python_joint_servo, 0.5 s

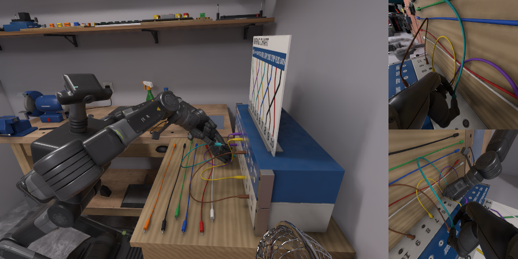R joints 139 30 -98 96 84 -60 -34, 622 -73 176, 77 -32 -56, 17 94 -31, 1, tips 17 35 106, 18 57 109, 7 45 62, -11 43 55, -22 42 50. L joints 122 32 -103 89 80 -40 -50, 692 78 36, 81 17 -56, 1 95 30, 1, tips 17 -34 107, 18 -56 109, 7 -45 63, -10 -43 55, -22 -42 51. Torso joints 135. Base. Camera 612 -694 513, -9 91 -41, 100 8 -4
right.servo_j([2.419, 0.530, -1.710, 1.674, 1.462, -1.047, -0.586])
right.gripper.move(0.001)
right.move_thumb(0.017, 0.035, 0.106)
right.move_index(0.018, 0.057, 0.109)
right.move_middle(0.007, 0.045, 0.062)
right.move_ring(-0.011, 0.043, 0.055)
right.move_little(-0.022, 0.042, 0.050)
left.servo_j([2.128, 0.555, -1.806, 1.560, 1.400, -0.703, -0.867])
left.gripper.move(0.001)
left.move_thumb(0.017, -0.034, 0.107)
left.move_index(0.018, -0.056, 0.109)
left.move_middle(0.007, -0.045, 0.063)
left.move_ring(-0.010, -0.043, 0.055)
left.move_little(-0.022, -0.042, 0.051)
torso.move(0.135)
base.move(0.000, 0.000, 0.000)

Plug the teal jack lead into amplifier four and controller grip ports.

right.servo_j([2.420, 0.530, -1.709, 1.672, 1.464, -1.048, -0.587])
right.gripper.move(0.000)
right.move_thumb(0.018, 0.043, 0.102)
right.move_index(0.020, 0.048, 0.103)
right.move_middle(0.006, 0.045, 0.062)
right.move_little(-0.021, 0.042, 0.050)
left.servo_j([2.120, 0.543, -1.800, 1.528, 1.416, -0.702, -0.895])
left.gripper.move(0.000)
left.move_thumb(0.018, -0.043, 0.103)
left.move_index(0.020, -0.049, 0.105)
left.move_ring(-0.010, -0.044, 0.055)
